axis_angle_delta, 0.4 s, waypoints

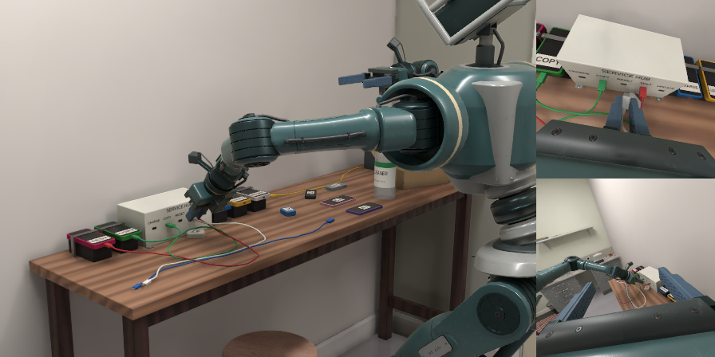R 410 -72 372, 38 92 -7, 92 -38 -5, 110. L 606 304 68, 70 -4 -72, -6 -100 0, 13. Base. Camera -687 1432 599, 66 -71 -25, -73 -68 0

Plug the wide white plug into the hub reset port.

right position: 0.0 0.0 0.0
left position: 1.2 0.5 -1.1; rotation: 0.00 0.00 1.00 3.0; gripper: 0.0
base: 0.0 0.0 0.0
